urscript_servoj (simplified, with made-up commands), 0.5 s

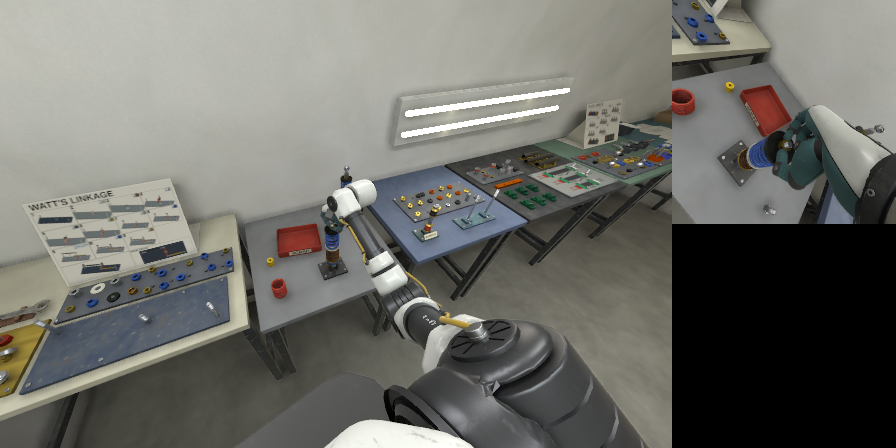R joints 27 22 92 28 -82 -10, 557 -343 245, -1 -1 -100, 98 19 -1, 5, tips 18 32 106, 18 62 108, 6 43 67, -9 40 59, -21 40 53. Torso joints 438. Base. Head -32 43. Camera 62 -49 807, 62 -39 -68, -53 -85 0
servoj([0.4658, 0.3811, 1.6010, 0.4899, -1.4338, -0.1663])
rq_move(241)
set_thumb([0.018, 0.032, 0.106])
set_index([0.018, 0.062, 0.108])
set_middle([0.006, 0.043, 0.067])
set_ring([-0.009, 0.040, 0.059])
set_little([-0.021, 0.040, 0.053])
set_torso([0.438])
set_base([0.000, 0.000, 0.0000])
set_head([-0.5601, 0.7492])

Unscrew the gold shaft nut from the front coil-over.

servoj([0.7964, 0.4330, 1.0995, 0.9576, -1.7473, -1.2081])
rq_move(255)
set_thumb([0.019, 0.043, 0.101])
set_index([0.020, 0.052, 0.103])
set_middle([0.006, 0.044, 0.063])
set_ring([-0.010, 0.041, 0.057])
set_little([-0.021, 0.041, 0.052])
set_head([-0.5583, 0.7493])
